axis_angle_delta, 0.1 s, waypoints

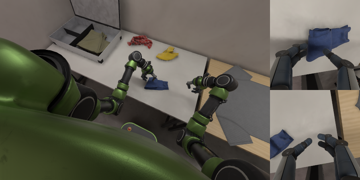R 557 -198 128, 18 0 -98, -17 -98 -3, 14, tips 0 -16 146, 12 15 146, -12 15 146. L 536 114 64, 1 -27 -96, 6 -96 27, 41, tips 0 30 146, 12 -29 147, -12 -29 147. Base. Head 26 64. Camera 89 27 782, 39 19 -90, 44 -90 0

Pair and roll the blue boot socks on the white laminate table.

right position: 0.0 0.0 0.0; rotation: 0.17 0.98 -0.06 0.8; gripper: 1.4; thumb: 0.0 0.0 0.0; index: 0.0 0.0 0.0; middle: 0.0 0.0 0.0
left position: -0.2 0.2 -2.2; rotation: -0.93 -0.16 -0.34 2.4; thumb: 0.0 0.0 0.0; index: 0.0 0.0 0.0; middle: 0.0 0.0 0.0
base: -0.1 0.0 0.0
